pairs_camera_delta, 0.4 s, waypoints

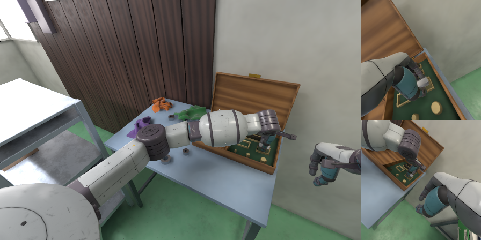R 431 178 533, 7 78 62, 29 -61 74, 5, tips 21 40 154, 24 77 155, 9 54 93. L 426 126 847, 8 79 61, -51 56 -65, 31, tips 21 -32 153, 30 -83 155, 5 -84 154. Base. Camera 1554, -8 -79 -61

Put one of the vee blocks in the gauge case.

R: position x=+0 y=+0 z=+0 rotation rx=+0.3 ry=+0.6 rz=+0.4 grip=+1 thumb thumb_x=+1 thumb_y=+0 thumb_z=+0 index index_x=+0 index_y=-1 index_z=+0 middle middle_x=+0 middle_y=+0 middle_z=+0 | L: position x=+0 y=+0 z=-1 rotation rx=-0.1 ry=+0.4 rz=+0.3 grip=+15 thumb thumb_x=+0 thumb_y=+8 thumb_z=+0 index index_x=+0 index_y=-7 index_z=+0 middle middle_x=+0 middle_y=-8 middle_z=+0 | base forward=+0 left=+0 turn_left=+0.0
